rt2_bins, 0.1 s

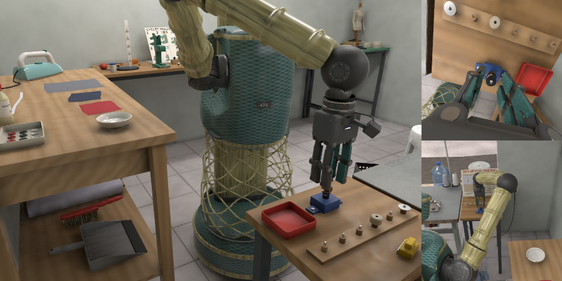R 790 -36 83, 0 0 -100, 34 -94 0, 35. Base. Camera 1363 -382 420, -92 13 -38, 15 99 -1

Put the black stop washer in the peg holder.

0 128 128 128 128 128 128 234 128 128 128
